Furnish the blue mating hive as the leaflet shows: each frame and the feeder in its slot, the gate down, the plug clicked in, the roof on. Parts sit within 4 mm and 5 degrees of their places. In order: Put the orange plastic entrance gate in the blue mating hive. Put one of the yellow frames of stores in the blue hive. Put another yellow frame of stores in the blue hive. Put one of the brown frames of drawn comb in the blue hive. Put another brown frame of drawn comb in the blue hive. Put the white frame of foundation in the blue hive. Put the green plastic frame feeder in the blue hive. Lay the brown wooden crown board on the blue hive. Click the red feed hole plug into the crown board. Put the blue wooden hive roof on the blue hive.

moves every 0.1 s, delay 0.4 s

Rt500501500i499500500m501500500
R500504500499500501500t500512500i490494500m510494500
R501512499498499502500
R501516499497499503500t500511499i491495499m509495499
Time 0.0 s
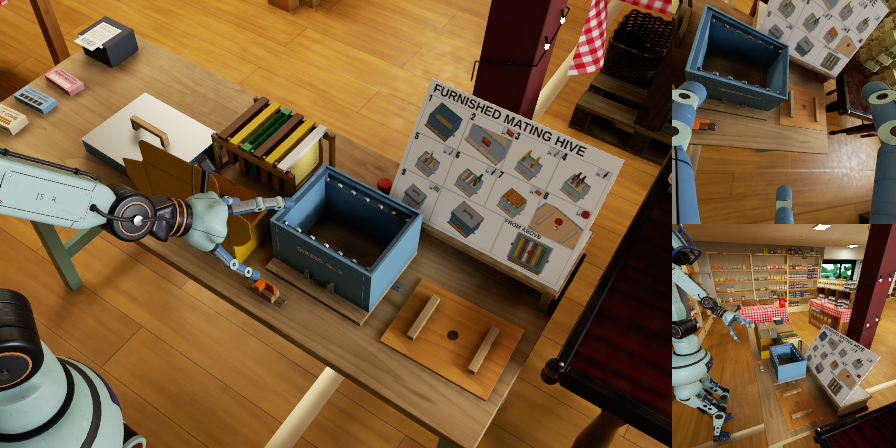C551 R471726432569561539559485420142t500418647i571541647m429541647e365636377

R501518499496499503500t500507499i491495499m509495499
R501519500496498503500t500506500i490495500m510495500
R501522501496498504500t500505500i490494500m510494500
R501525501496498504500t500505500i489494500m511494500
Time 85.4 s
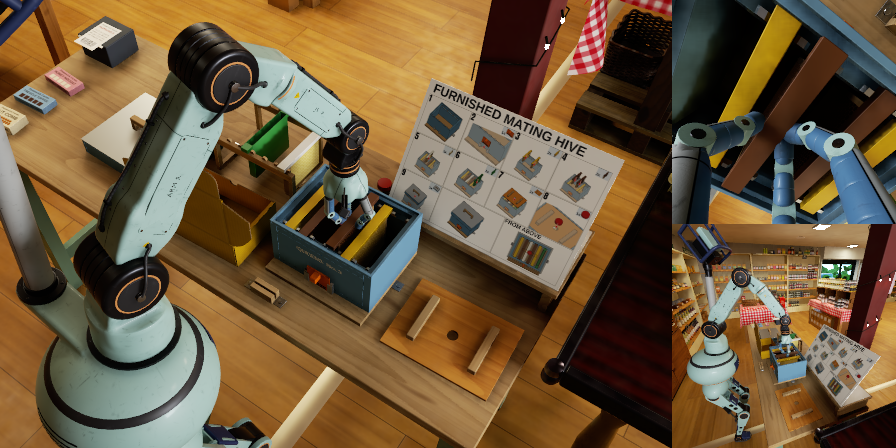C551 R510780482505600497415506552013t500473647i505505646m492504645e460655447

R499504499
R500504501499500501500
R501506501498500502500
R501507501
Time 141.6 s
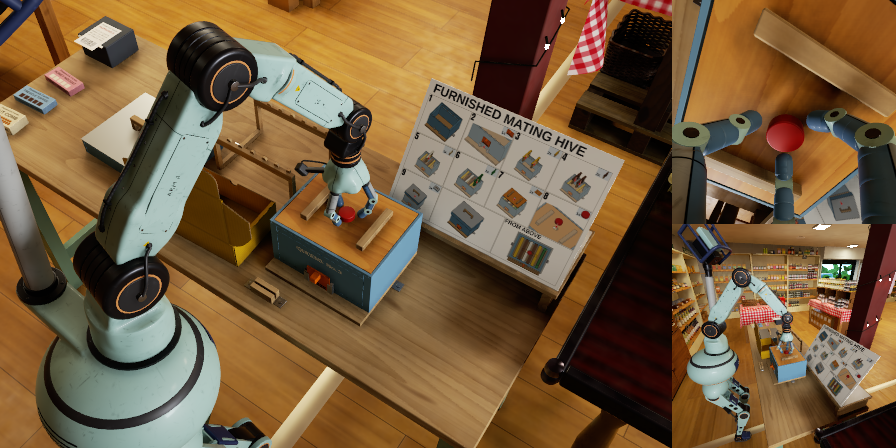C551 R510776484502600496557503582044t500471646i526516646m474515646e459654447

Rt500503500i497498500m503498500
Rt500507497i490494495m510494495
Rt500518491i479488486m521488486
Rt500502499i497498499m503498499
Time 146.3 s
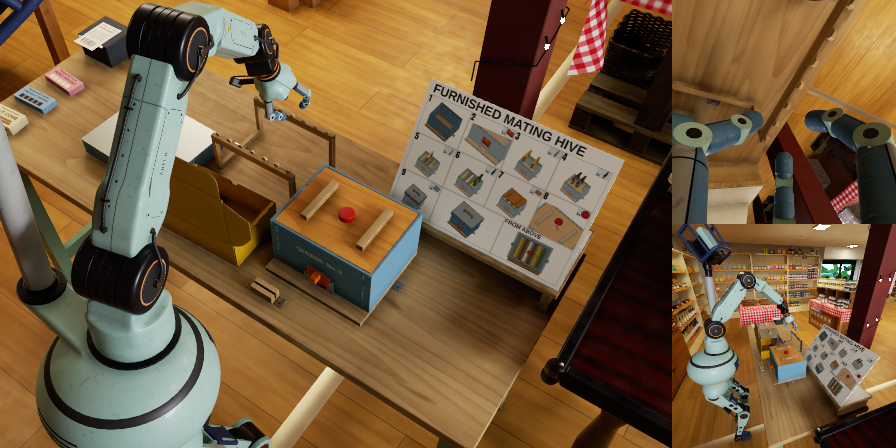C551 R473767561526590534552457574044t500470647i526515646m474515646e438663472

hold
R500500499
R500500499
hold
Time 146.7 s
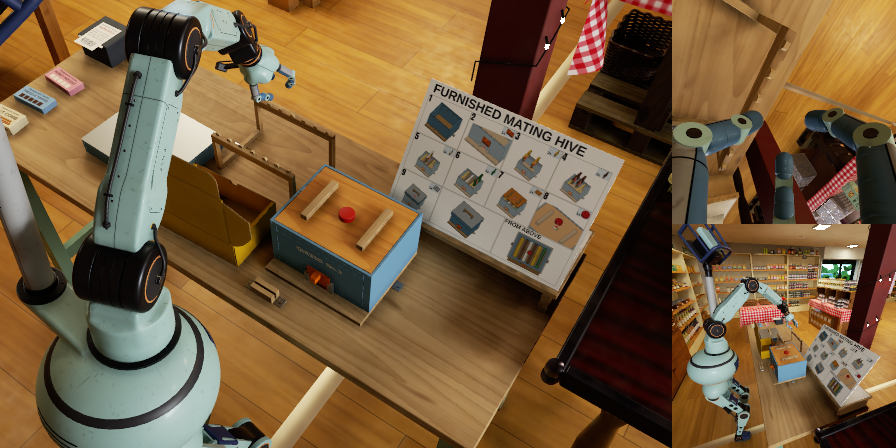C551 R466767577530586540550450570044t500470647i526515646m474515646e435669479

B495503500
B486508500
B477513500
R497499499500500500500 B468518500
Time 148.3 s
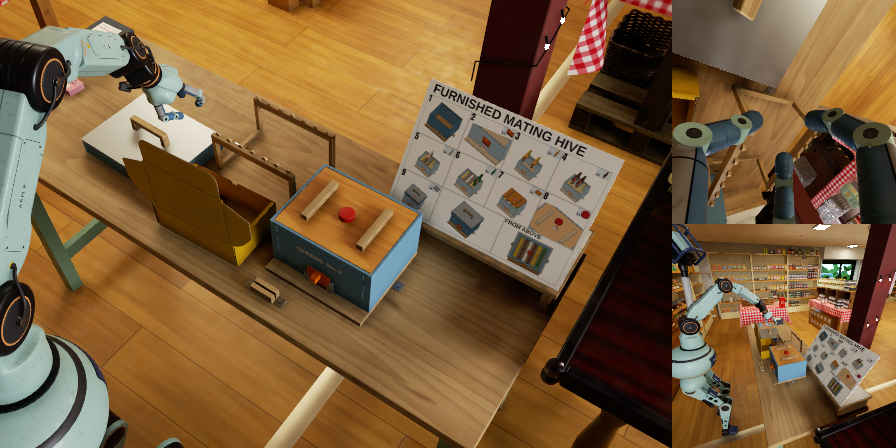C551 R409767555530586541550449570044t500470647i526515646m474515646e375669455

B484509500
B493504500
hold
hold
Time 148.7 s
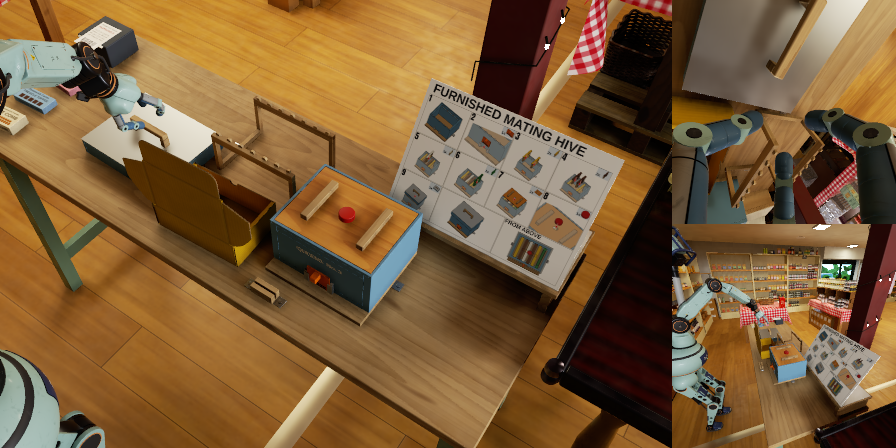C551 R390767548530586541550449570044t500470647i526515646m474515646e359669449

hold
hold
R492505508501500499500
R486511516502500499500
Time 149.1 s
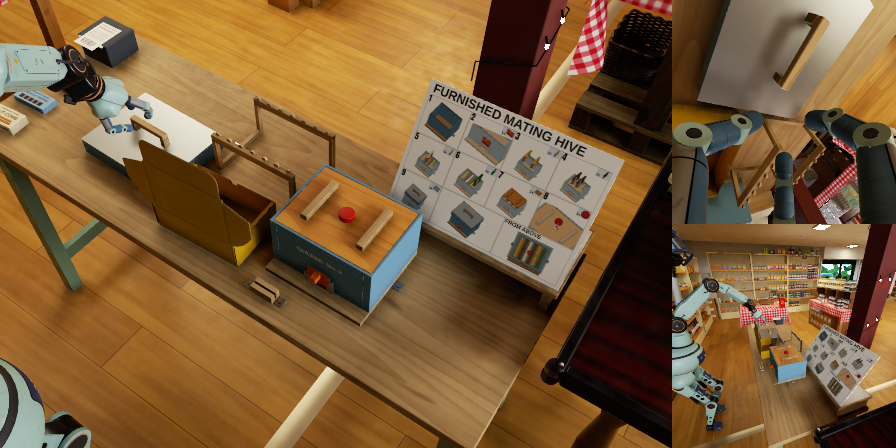C551 R388767547530586541550449570044t500470647i526515646m474515646e357669448

R480516524503500498500
R479520527503500498500
R487526526503500498500
R499529523504500498500
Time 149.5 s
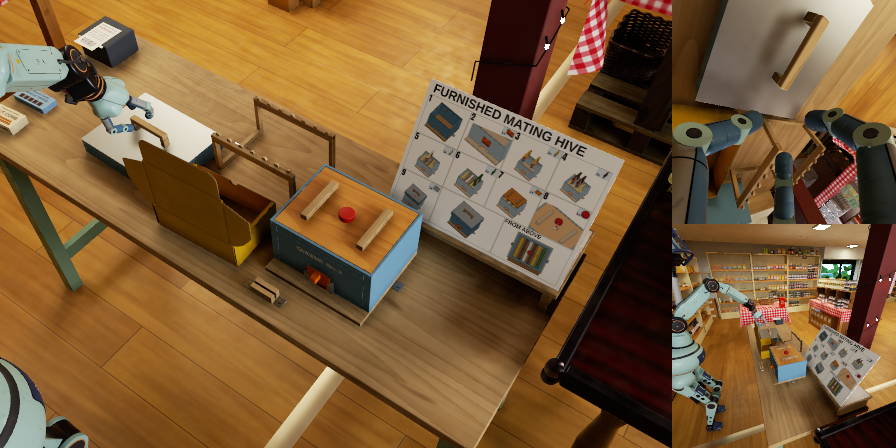C551 R386769549531585542550448569044t500470647i526515646m474515646e355671451

R506528519503500498500
R509523514502500498500
R506513508
R502504502501500500500
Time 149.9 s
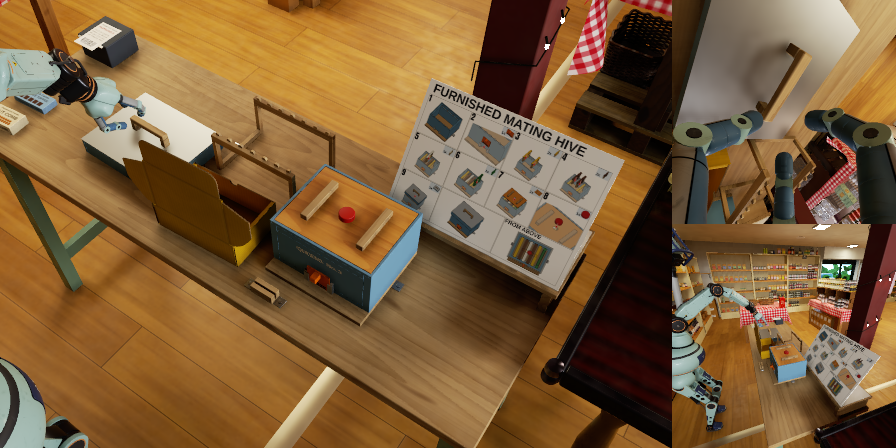C551 R379778560533583545549444567044t500470647i526515646m474515646e352683459

hold
hold
hold
hold
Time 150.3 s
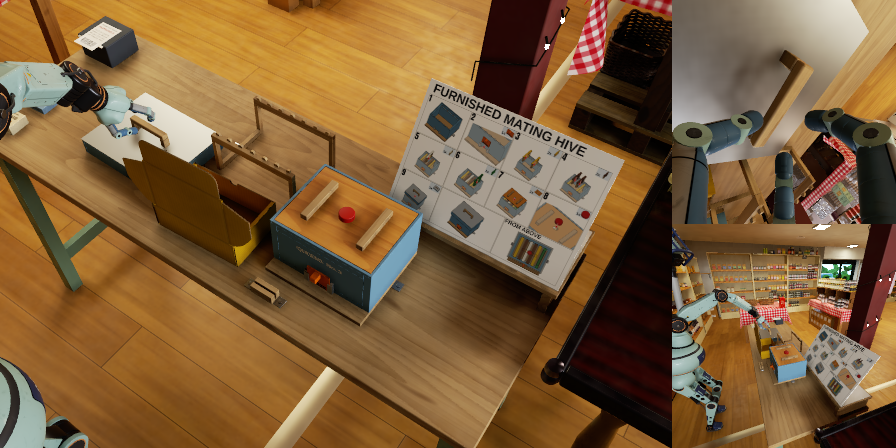C551 R382786566535581547548441566044t500470647i526515646m474515646e353690463

R501500501
hold
hold
hold
R502508503
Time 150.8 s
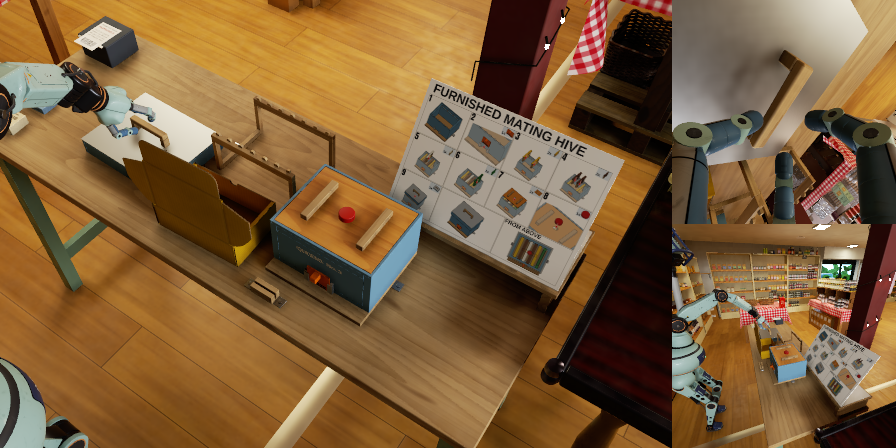C551 R382786565535581547548441565044t500470647i526515646m474515646e353690463

R505516507501500500500
R507519511
R507520511
R507518510
R506514508
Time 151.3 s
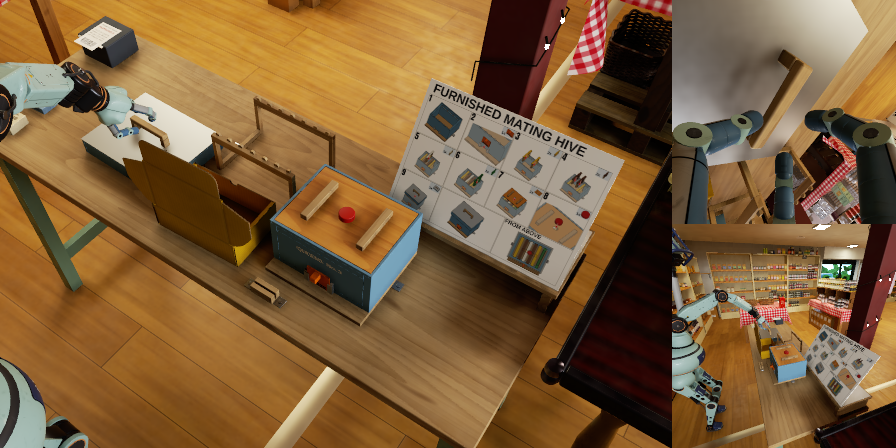C551 R383789566535581547548441565044t500470647i526515646m474515646e354693464

R504508505
hold
hold
hold
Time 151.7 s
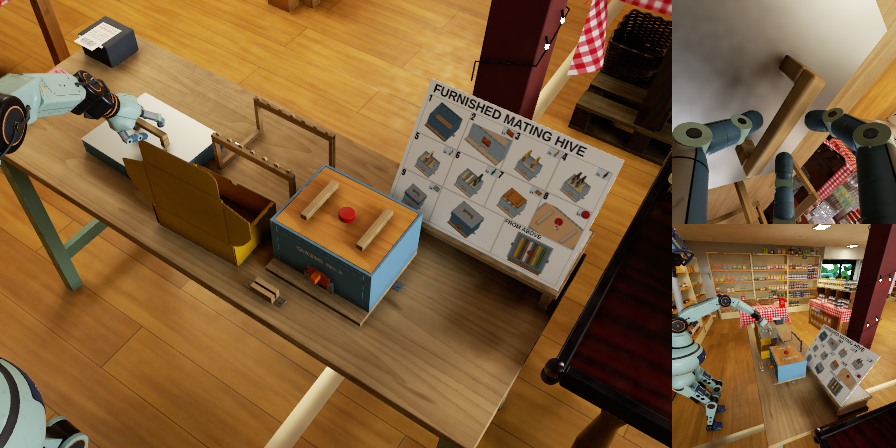C551 R386797571535581548548441565044t500470647i526515646m474515646e355703468

Rt500505500i496498500m504498500
hold
Rt500505500m504498500
Rt500505500i496498500m504498500
Rt500505500i496498500m504498500
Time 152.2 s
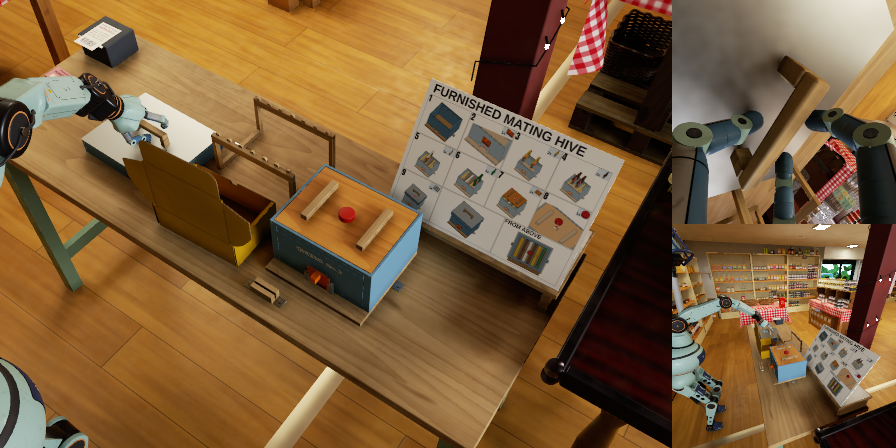C551 R386798572535581548548441565044t500470647i526515646m474515646e355704468

Rt500505500i496498500m504498500
Rt500505500i496498500m504497500
Rt500505500i496498500m504497500
Rt500501500i496498500m504497500
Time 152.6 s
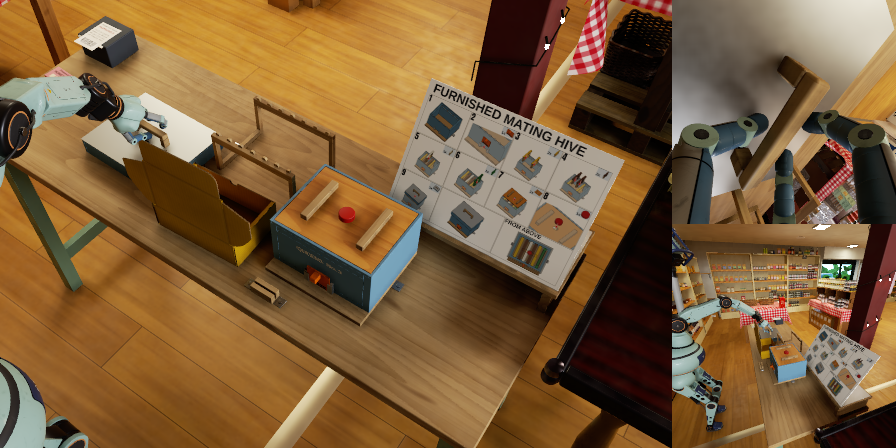C551 R386798572535581548548441565033t500477647i522512646m479513646e355704468

Rt500499500i496498500m504498500
Ri496498500m504498500
Ri496498500m504498500
Ri496498500m504498500
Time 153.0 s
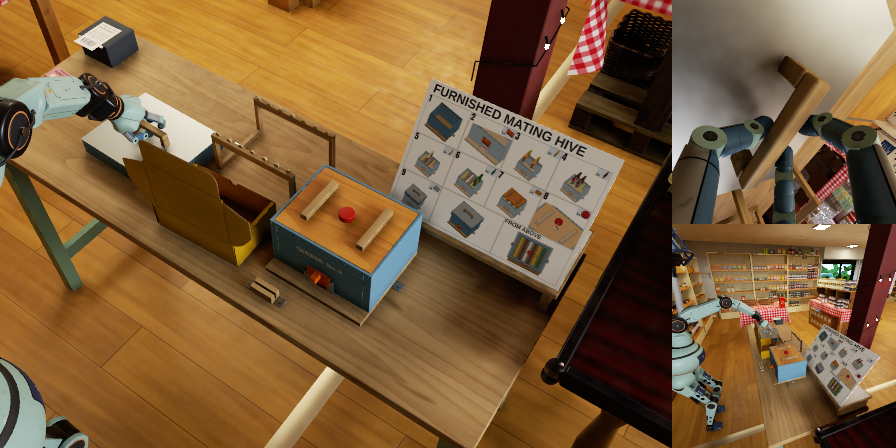C551 R386798572535581548548441565023t500482647i517510646m483510647e355704468

Ri496498500m504497500
Ri496497500m504497500
Ri496497500m505497500
Ri496497500m505498500
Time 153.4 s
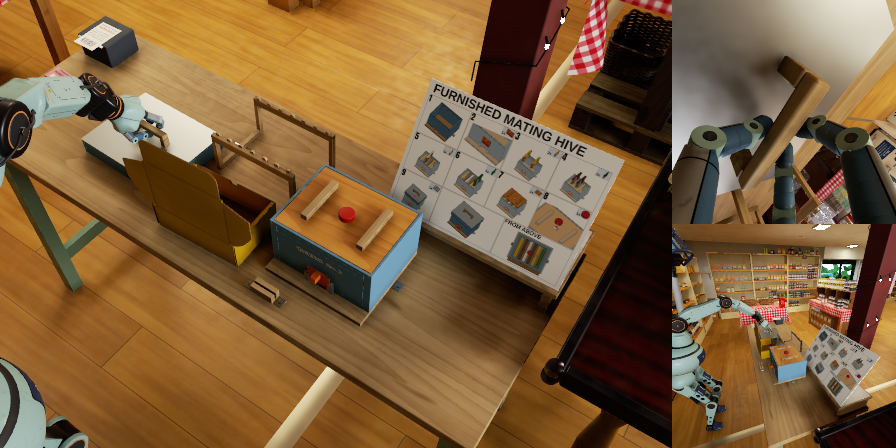C551 R386798572535581548548441565017t500480647i513508646m487507647e355704468

Ri495498500m505498500
Ri495498500
Rt500514494i485491490m516491489
Rt500526486i471484474m529483473
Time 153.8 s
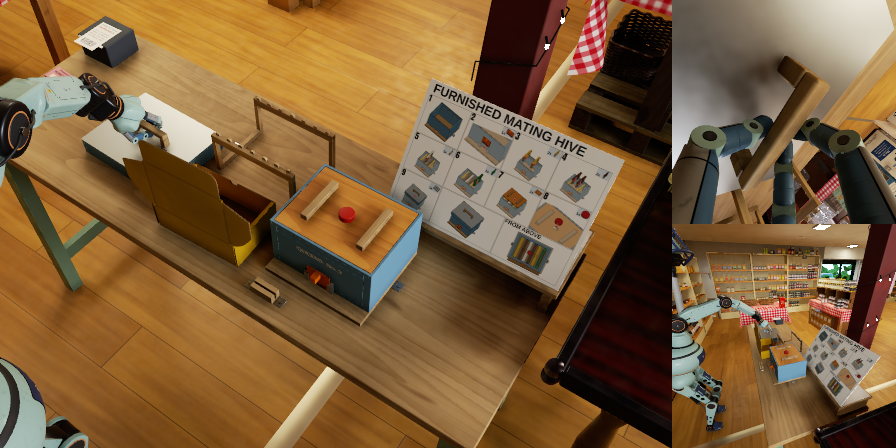C551 R386798572535581548548441565010t500480647i509505647m492504647e355704468

Rt500533478i464480459m537479458
Ri465481462m536481461
Rt500530480
Rt500527482i466484466m536484465
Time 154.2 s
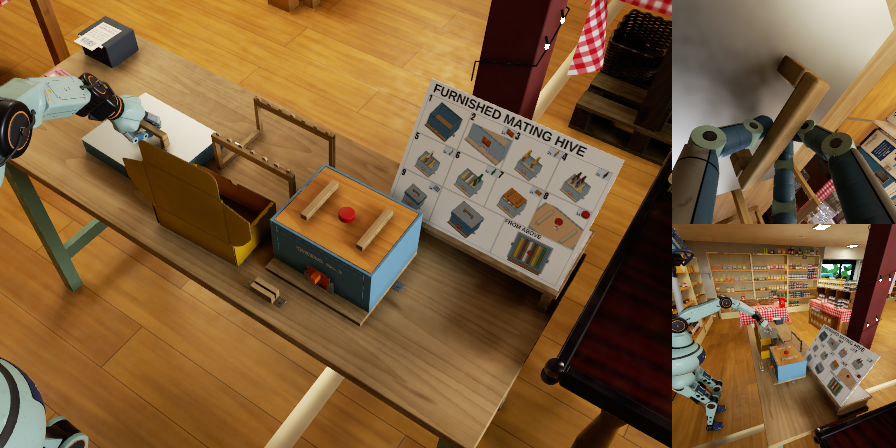C551 R386798572535581548548441565003t500483646i506502647m495502647e355704468

Rm536484464
hold
hold
hold
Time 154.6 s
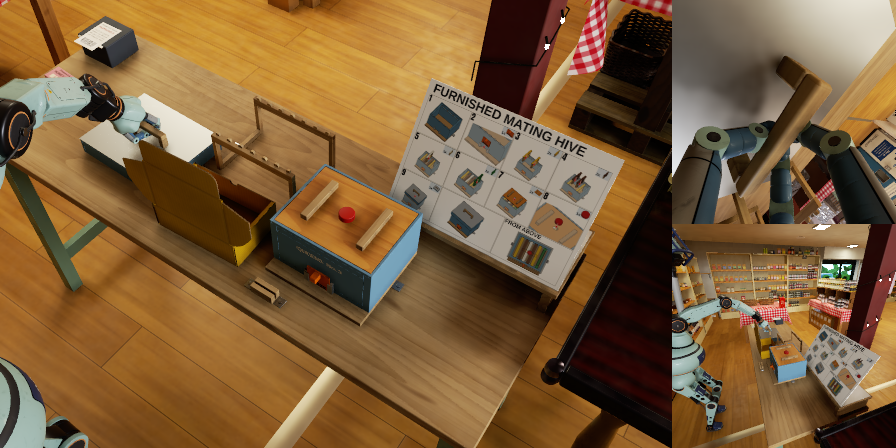C551 R387799572535580548548440565000t500487644i505499644m496499644e355704468

R499497499
hold
R499497498
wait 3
R500488500
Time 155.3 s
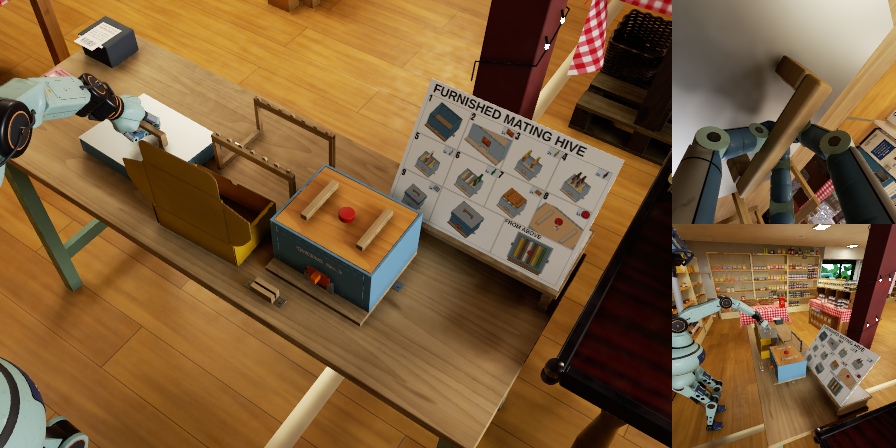C551 R386798572535580548548441565000t500487644i505499644m496499644e355704468

R500477500
R499462499
R500453498
R502446498
R504447496
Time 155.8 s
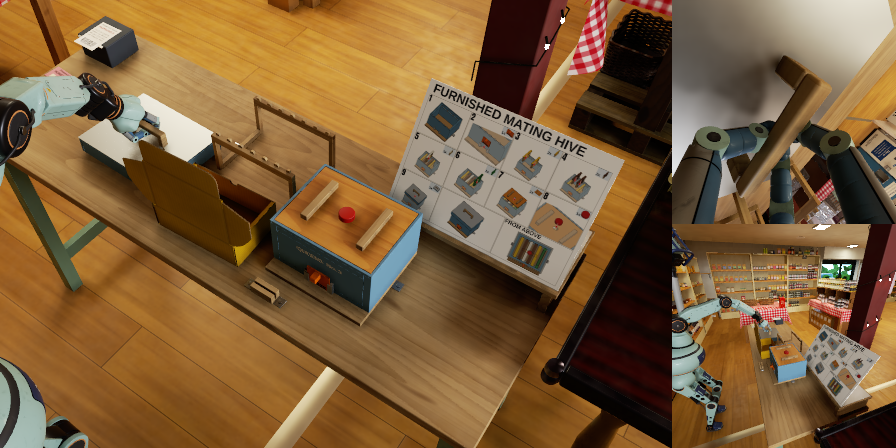C551 R386795572535580548548440565000t500487644i505499644m496499644e355701467

R507446495
R511447493
R517451488499500500500
R523455484
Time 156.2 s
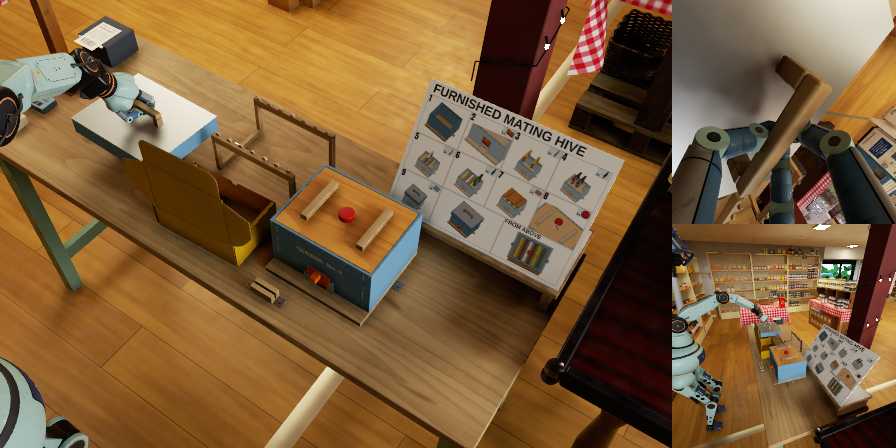C551 R387775571535580548548440565000t500487644i505498644m496499644e355688462

R530464479
R536473474499500501500
R540483471
R542491469499501500500
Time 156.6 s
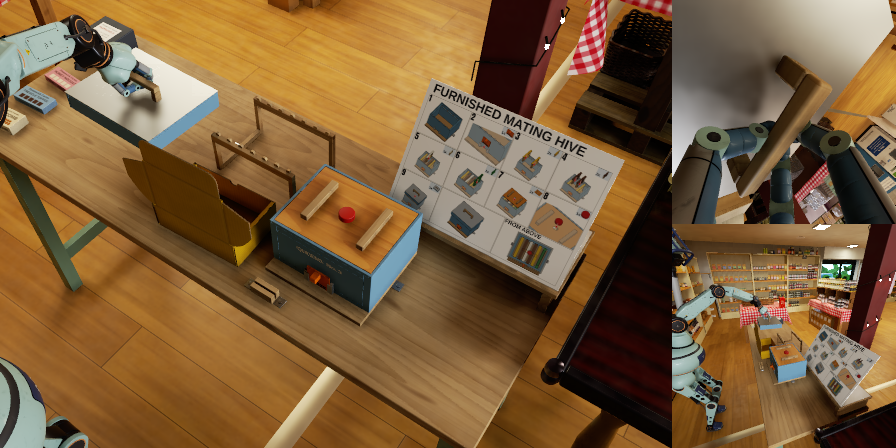C551 R393754567535581548547441565000t500488644i505498644m496499644e358677454

R542496469499501500500
R543498469
R543499469499500500500
R543499469
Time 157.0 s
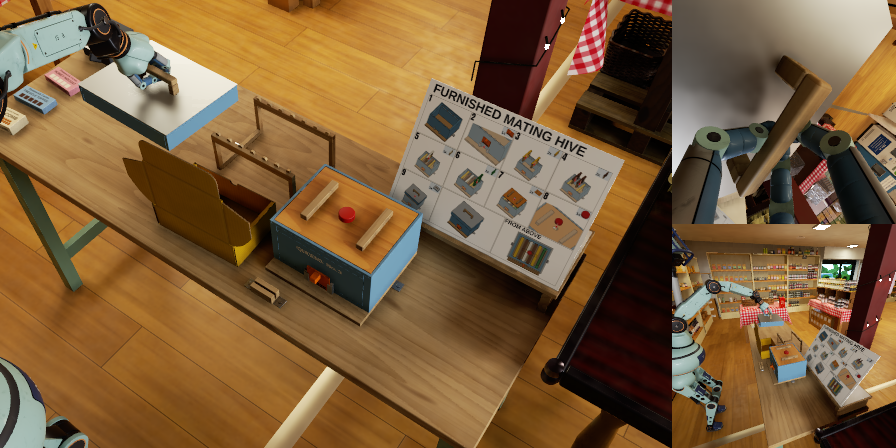C551 R409744556534581548548441565000t500488644i505498644m496499644e364669446

R542499469
R542499469
R542499469499501500500
R542499469
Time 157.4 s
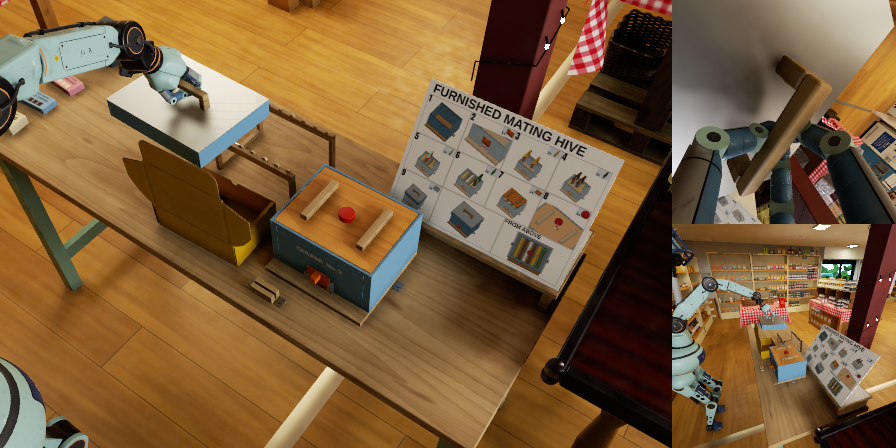C551 R428744542534581547548442566000t500488644i505498644m496499644e372665439

R542499469499500501500
R542500469
R543499469499500500500
R542498469
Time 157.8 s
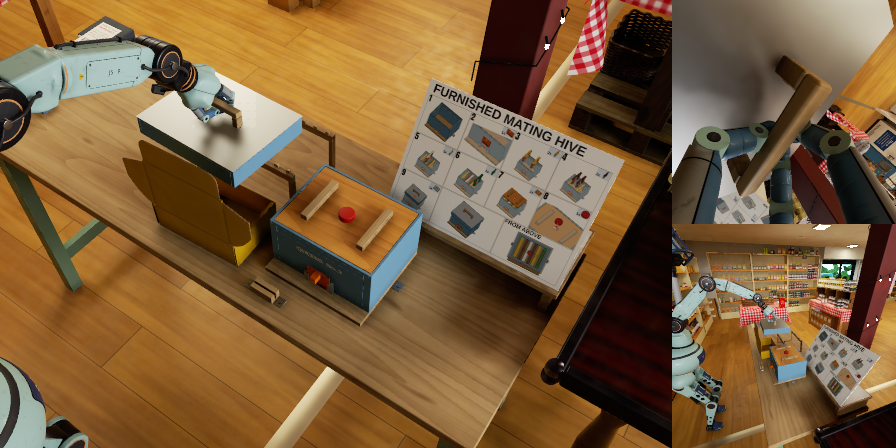C551 R447744529535582546548442566000t500488644i505498644m496499644e380665433

R542500468
R542500469
R542499469499501500500
R542499469
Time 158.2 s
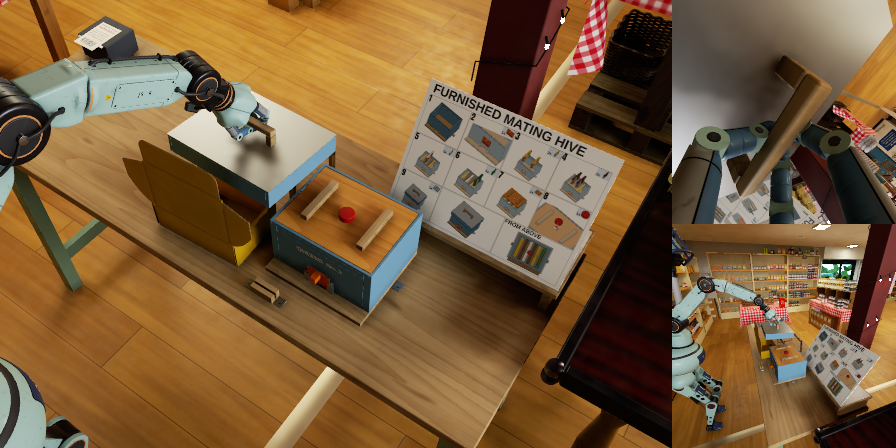C551 R466745516534582546548443567000t500488644i505498644m496499644e389667428

R542500469
R542501469
R542504470
R539507471
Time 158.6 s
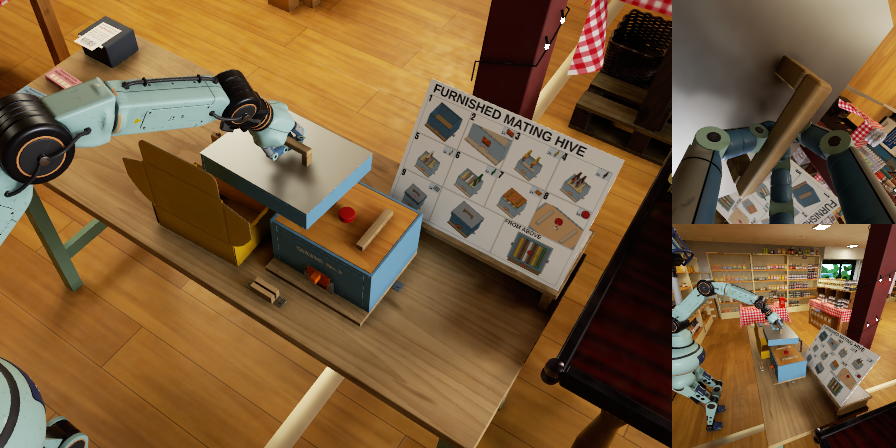C551 R485745503534583545548444567000t500488644i505499644m496499644e398673424

R528513479
R516516488499500500500
R506511494
R501502498
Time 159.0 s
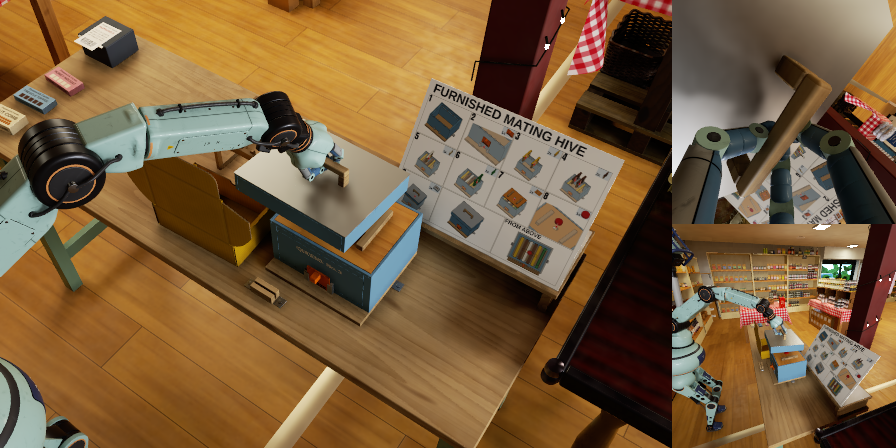C551 R504747490534583545548444567000t500488644i505498644m496499644e410683419

hold
hold
hold
hold
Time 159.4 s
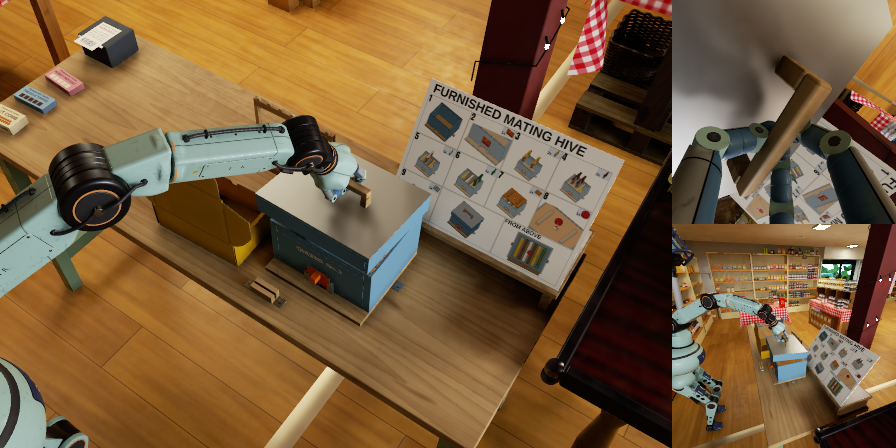C551 R511753485534583544548444568000t500488644i505498644m496499644e413688419

R499499500
hold
R499499500
hold
hold
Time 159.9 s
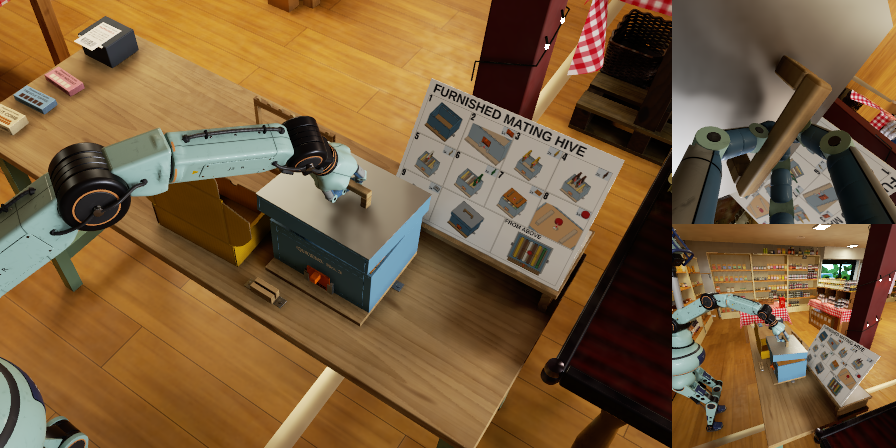C551 R511753485534583544548444567000t500488644i505498644m496499644e413688419

R502500505500498500500
R505503509500496500500
R505507508
R502509504
R499510500500499500500
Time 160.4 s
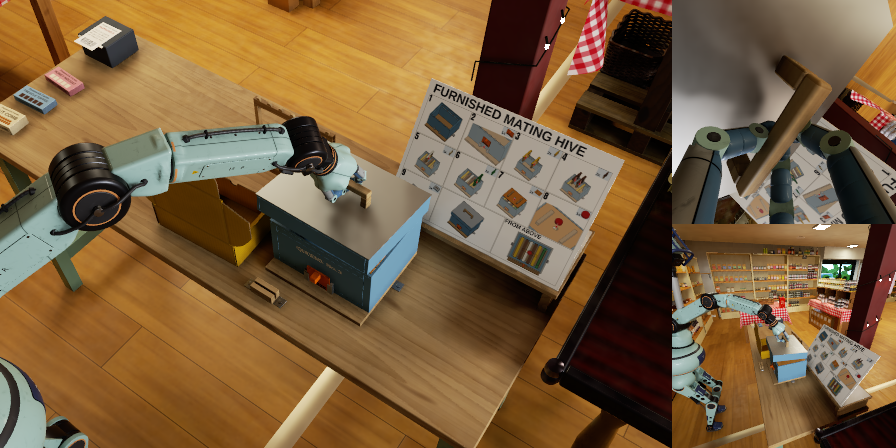C551 R511753486534583545548444568000t500488643i505499644m496499644e414690419

R498511498
R499511497501500500500
R499510497
R498509496502500500500
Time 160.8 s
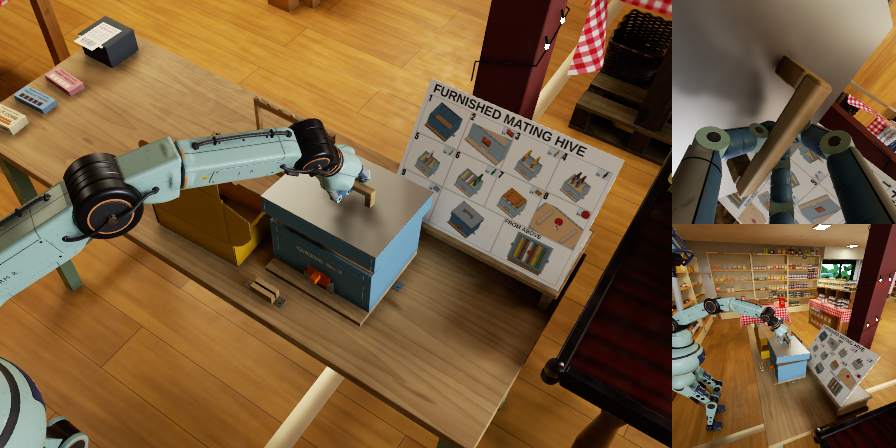C551 R512758489532583546545444569000t500488644i505499644m496499644e416695420

R498508496504500499500
R498506495505500498500
R498505495504500498500
R498503496
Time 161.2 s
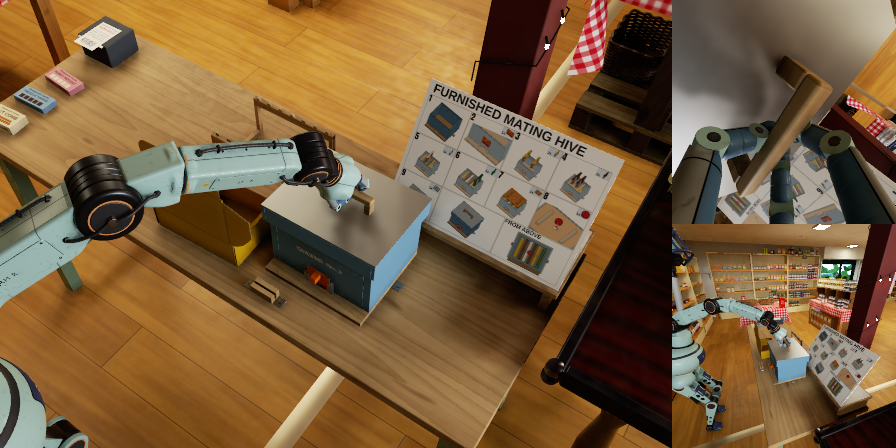C551 R512764488532582548545442568000t500488644i505499644m496499644e416695420

hold
hold
R499500499500500501500i466484466m535483465
Rt500517489i476490479m524490478
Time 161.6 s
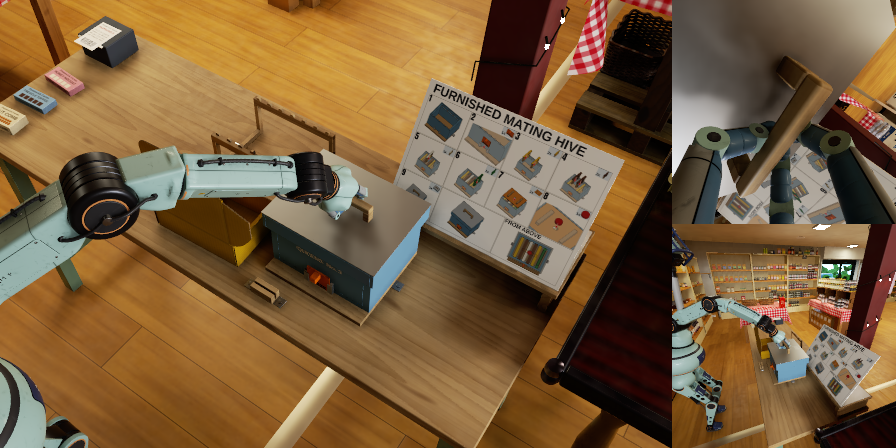C551 R512766487534578553544437564000t500488643i505499644m496499644e416692418

Rt500497499i501504496m499504496
Rt500483503i520515502m480515502
Rt500480504i523517503m476517503
Rt500481503i522515504m477515504
Rt500493501i510507502m489507502
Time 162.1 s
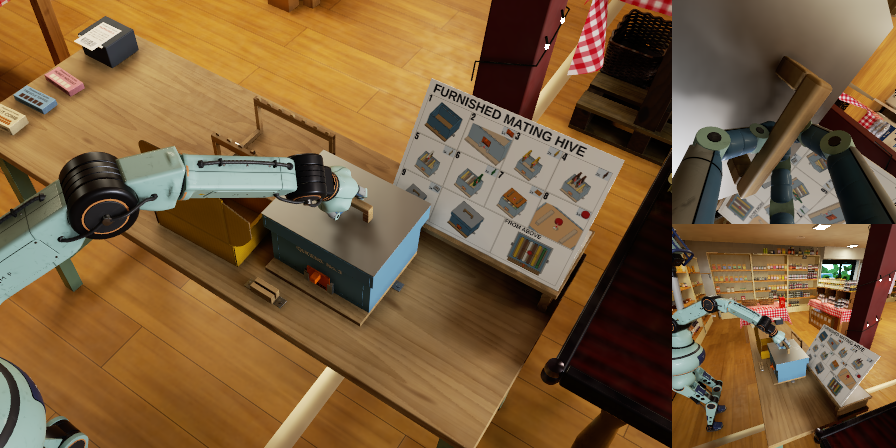C551 R512766487534578553544437564000t500488643i505499644m496500644e416692418

Rt500495501m497501500
Ri500499500m501499500
R499501498t500495502i499499500
R497500497
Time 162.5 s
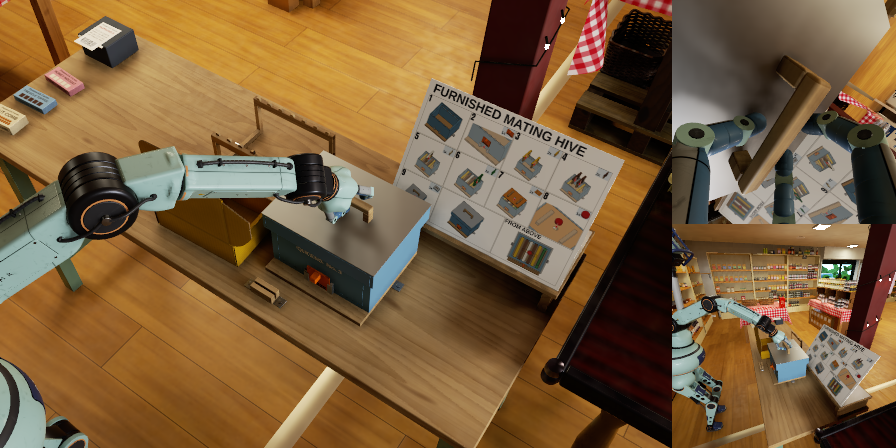C551 R512766486534578553544437564044t500471646i526516646m473516646e416692418

R496497495t500494502
R495494493
R494487490
R492480487t500501500
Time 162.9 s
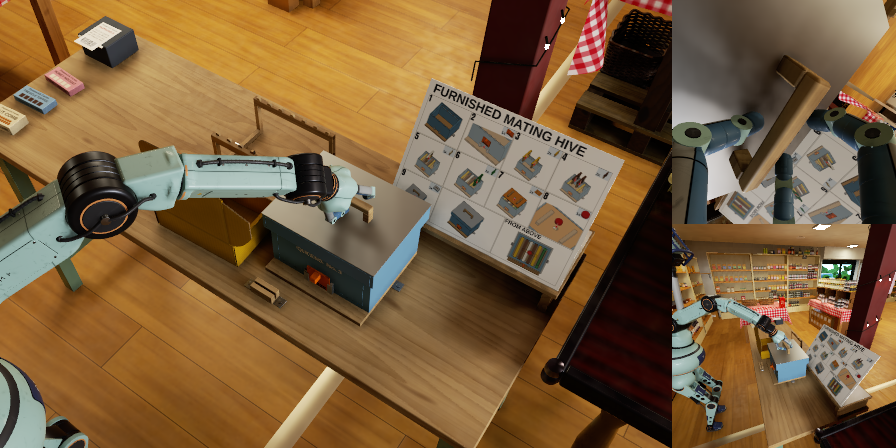C551 R511765486534578553544437564046t500470646i527516646m473515646e415691418

R489475483t500503499
R487471481
R488466482
R490464485t500501500
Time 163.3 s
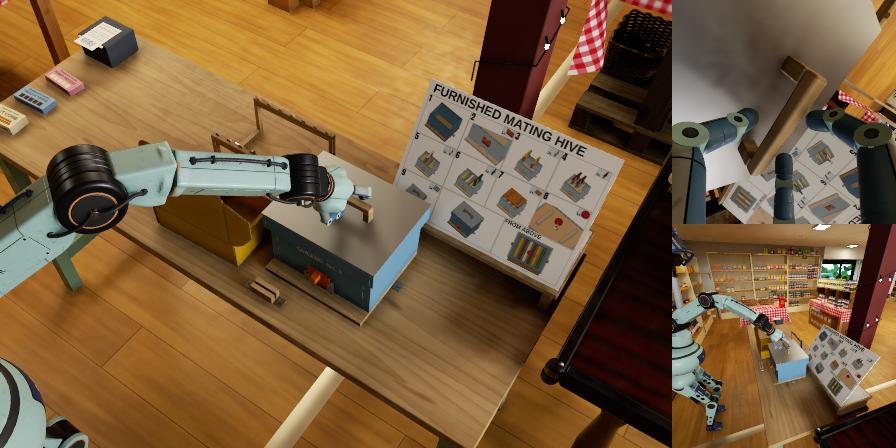C551 R508760481534578553544437564049t500466648i527516646m473516646e412684415

R493469488
R494477491
R497488495
R499496499
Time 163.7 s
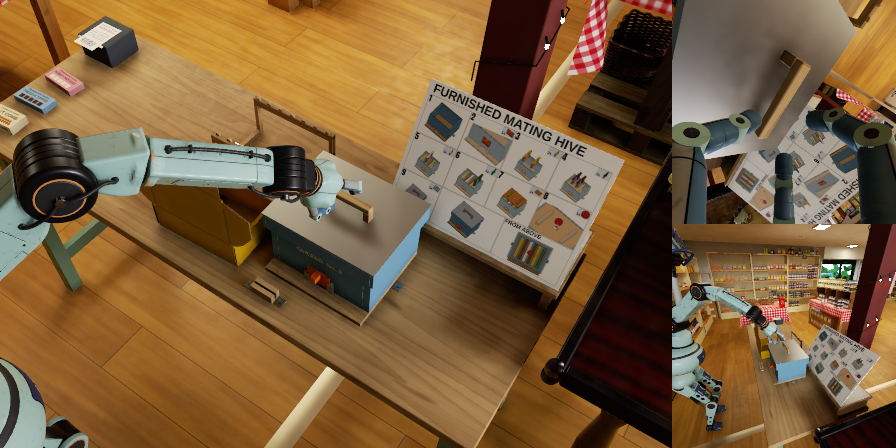C551 R503746474534578553544437564047t500468647i527516646m473515646e405671410

hold
hold
hold
hold
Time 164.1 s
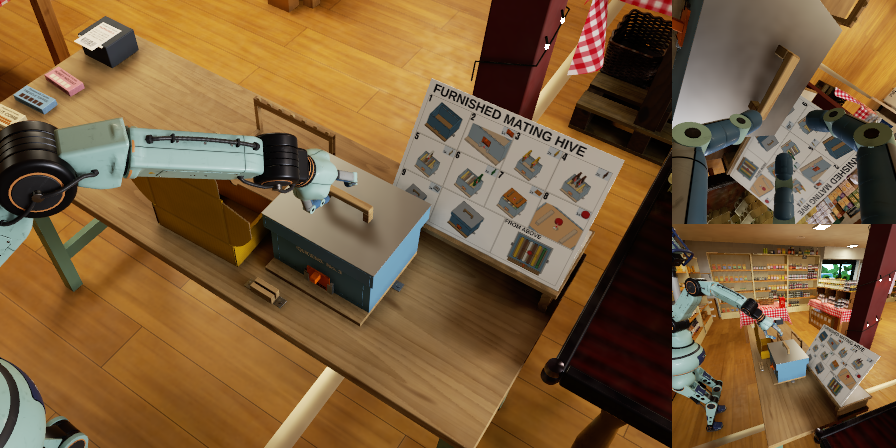C551 R502740471534578553544437564046t500469647i527516646m473515646e403667408

hold
hold
hold
hold
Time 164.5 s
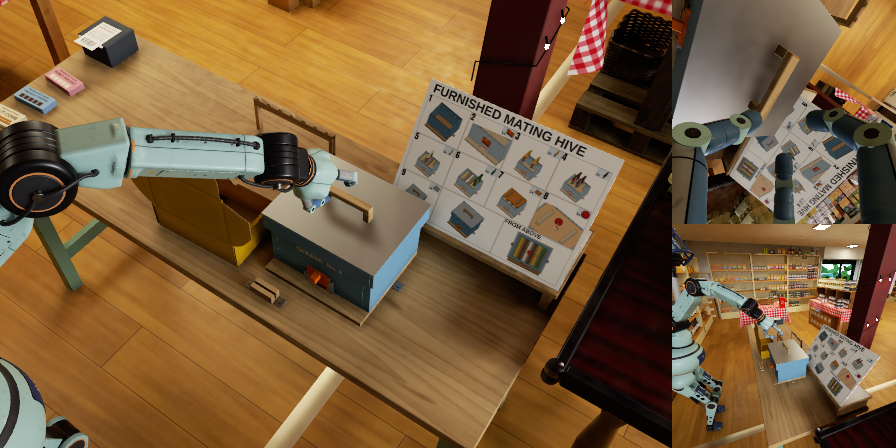C551 R502739471534578553544437564046t500469647i527516646m473515646e403668408

hold
hold
hold
hold
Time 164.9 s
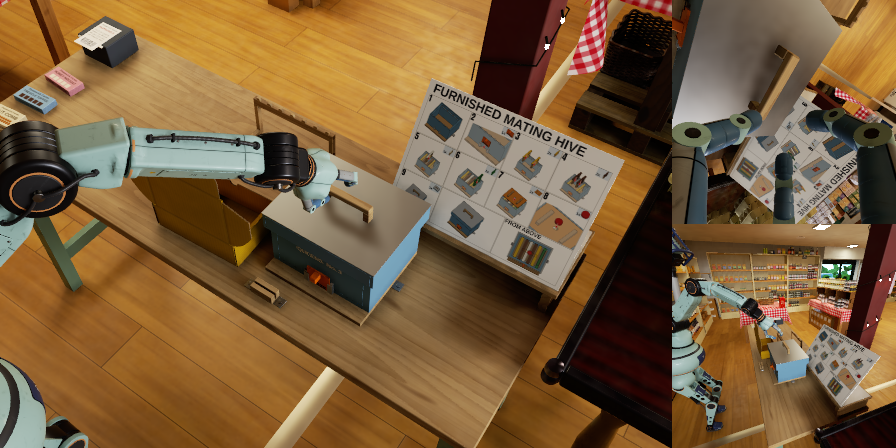C551 R502740471534578553544437564046t500469647i527516646m473515646e403668408

done
